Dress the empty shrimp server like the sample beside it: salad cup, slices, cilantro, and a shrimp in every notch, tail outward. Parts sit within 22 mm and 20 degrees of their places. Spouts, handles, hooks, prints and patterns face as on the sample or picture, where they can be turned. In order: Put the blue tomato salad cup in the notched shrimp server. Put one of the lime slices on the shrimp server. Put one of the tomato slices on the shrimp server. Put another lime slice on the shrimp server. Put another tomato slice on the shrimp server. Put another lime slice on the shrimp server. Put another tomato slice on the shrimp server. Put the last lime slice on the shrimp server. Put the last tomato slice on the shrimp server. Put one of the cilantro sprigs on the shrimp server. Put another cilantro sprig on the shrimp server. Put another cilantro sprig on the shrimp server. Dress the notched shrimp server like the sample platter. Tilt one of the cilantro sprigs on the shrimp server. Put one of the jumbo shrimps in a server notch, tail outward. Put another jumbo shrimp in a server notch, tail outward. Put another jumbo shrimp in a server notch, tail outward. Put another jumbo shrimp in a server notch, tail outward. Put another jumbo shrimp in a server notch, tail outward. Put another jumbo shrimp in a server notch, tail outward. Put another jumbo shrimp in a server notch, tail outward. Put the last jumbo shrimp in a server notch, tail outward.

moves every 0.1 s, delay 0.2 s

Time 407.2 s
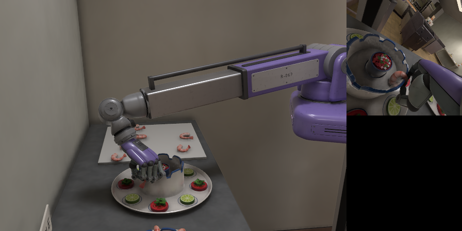C518 R479618455496599491591500458004t518531603i518564604m507536586r491531578l482532569e478565476

hold
Rl500500501
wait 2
R502499500t500503500i500497500
R503499500t500505500i500495499
R504499500
R503498500i501495499
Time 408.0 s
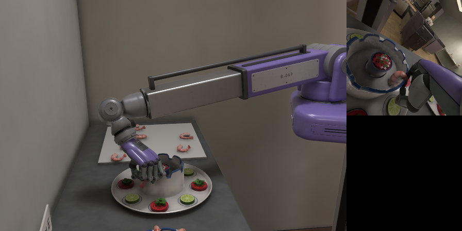C518 R479618454496599491591500458005t518531604i518565605m506536587r491532579l482532570e478565476

Rt500502500i501495499
R502499500
R502500499499500499500t500502500i500495499
R502500498498499497500t500503500i500496499
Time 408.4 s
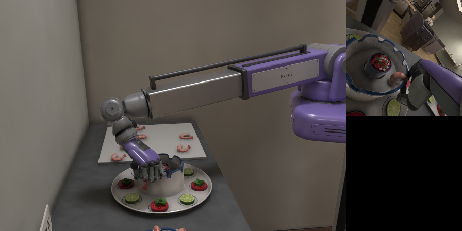C518 R480618454496599491591500458000t518535604i519558604m506536587r491532579l482532570e479564476

R501500498498498495500t500501500i500499500
R501501498498498495500t500500498i500499499m500500498r500499498l501500499
R501501499497498495500m501499497r500499496l501499498
R501501500497498496500t500502499i500497499m501499496l501499497
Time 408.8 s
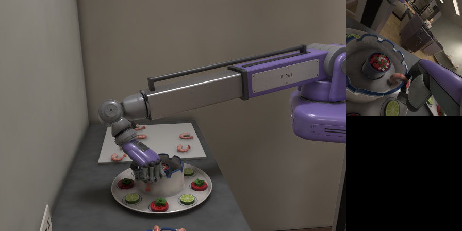C518 R480619453500599489591495460000t517536605i519557604m506536587r491532579l482532570e476566476

Rm500499497r500499496
R501498501500500499500i500498499m500499497r500499497l501500498
hold
Rr500500498
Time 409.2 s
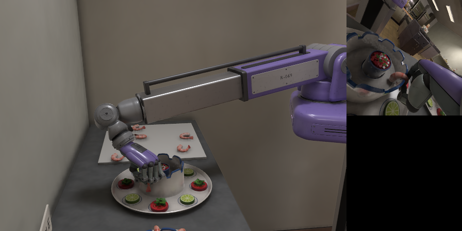C518 R480619453505599486592490462000t518536604i519556604m506535583r492531575l482531567e475568476

hold
hold
Ri500499499
Rt500499500i500499500r500500501
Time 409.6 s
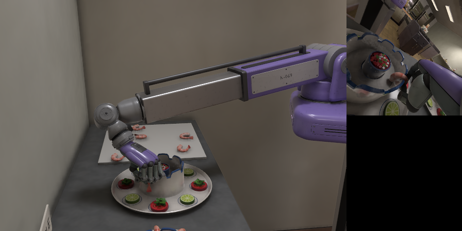C518 R480619453506599486592490461000t518537604i519556604m507535581r492530574l482531566e474568476

Ri500501500
hold
Rt500499500i500501500
Rt500498500i500502500r500500499
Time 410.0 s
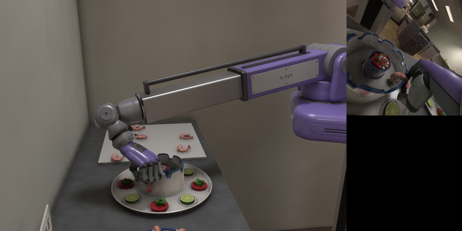C518 R480619453505599486592490461000t517536604i519557604m507535581r492530575l483531566e474568476

Rt500494500i499505501
Rt500492501i498509501m500501503r500500501l500500502
Rt500495501i499507501r500501502
Rt500499499r499501503l500501502
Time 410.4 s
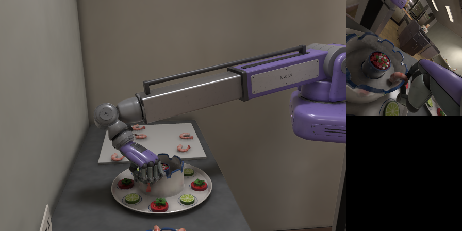C518 R480619453505599486592490461006t517529605i518564605m507535583r492530575l482531567e474568476

Rt500501499m500501503l500501502
Rl500501502
hold
Rl500500502
R500498500
R500497498
R499494496500500501500
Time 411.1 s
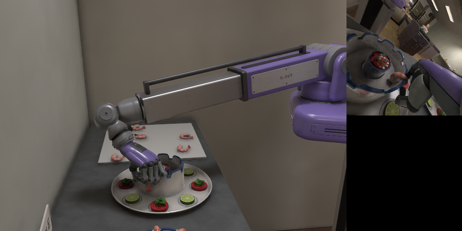C518 R480619453505599486592490461007t517529604i518566605m507536586r491532578l482532570e474568476

R499491494501501503500
R498487494502502506500
R499485496503503507500
R499486498503502506500
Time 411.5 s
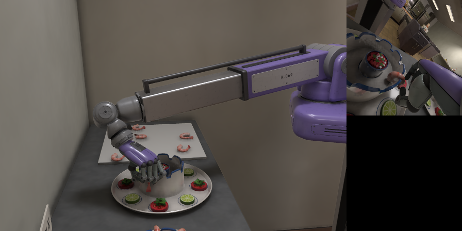C518 R479616451502599488592493460007t517529604i518566605m507536586r491532578l482532570e475564474

R500491499502501504500
hold
hold
hold
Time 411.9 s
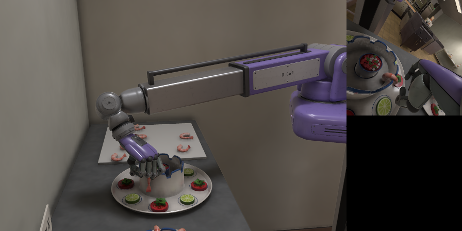C518 R479613450496599491591500458007t517529604i518566605m507536586r491532578l482532570e478560472

hold
R498492507500503501500t500498500i500502500
R494485516500507503500
R486484533500516504500
R478488548501526503500
